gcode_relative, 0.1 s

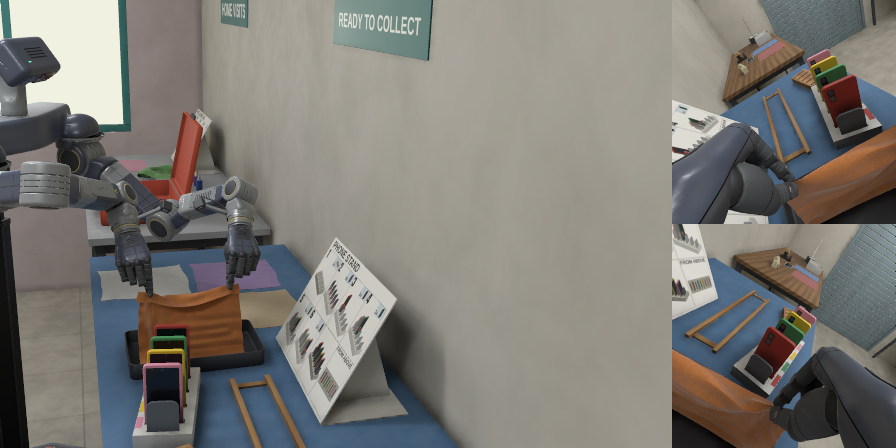R 452 -166 181, 21 -2 -98, 51 -85 13, 0, tips 16 38 125, 17 51 126, 6 45 63, -10 43 56, -22 42 51. L 614 -69 182, -9 -20 -98, -50 86 -13, 0, tips 16 -38 125, 17 -51 126, 6 -45 63, -10 -43 56, -22 -42 51. Base. Camera 1176 -1644 820, -19 94 -28, 98 21 4

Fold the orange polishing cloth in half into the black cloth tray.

T1 G91 G1 X-2.6 Y4.8 Z-5.6 A0.5 B0.3 C0.0 S0.2
T2 G91 G1 X-2.6 Y4.7 Z-5.2 A0.5 B0.3 C0.0 S0.0
